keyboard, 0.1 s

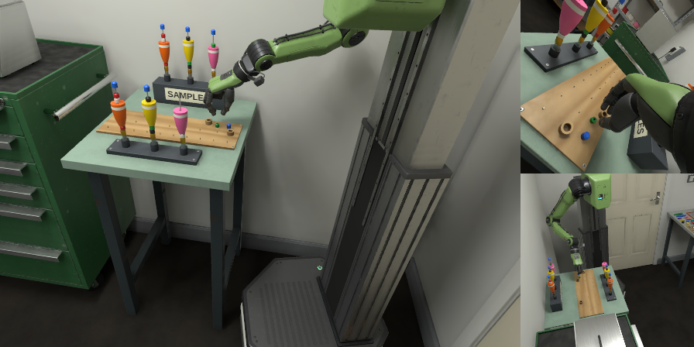R -99 489 993, -10 98 15, -99 -9 -7, 13, tips 15 32 124, 23 61 125, 6 61 126, -10 40 66. Base. Camera 548, 4 59 81, 100 -7 0

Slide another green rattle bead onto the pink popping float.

-
